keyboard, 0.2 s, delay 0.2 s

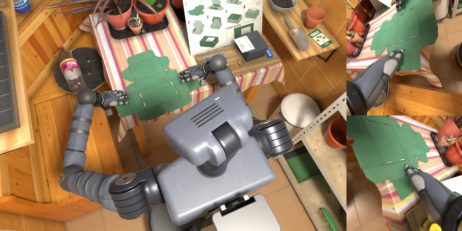R 119 1113 702, 14 99 -9, -83 16 53, 29, tips 55 104 75, 27 142 99, 4 153 102, -17 142 101, -39 120 88. L -287 1113 559, -10 99 -12, -60 -16 -78, 29, tips 56 -104 75, 27 -143 97, 4 -153 102, -17 -145 98, -39 -120 89. Base. Camera 1880, 0 90 43, 100 0 0

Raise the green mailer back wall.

R> d6 r1 s14 x1 index 0 1 -1 L> d3 s7 x1
